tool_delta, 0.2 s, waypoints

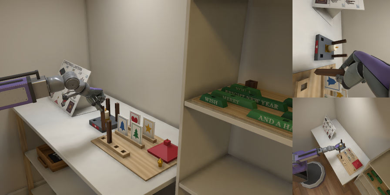R -220 533 1260, 55 83 -10, 16 1 99, 0, tips 14 35 122, 16 61 122, 7 33 71, -8 28 65, -17 31 57. Base. Camera 1494, 0 35 94, 100 -1 0

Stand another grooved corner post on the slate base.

R503513499489500484500t507534481i507465484m500500499r500501498l501500500 B500500500
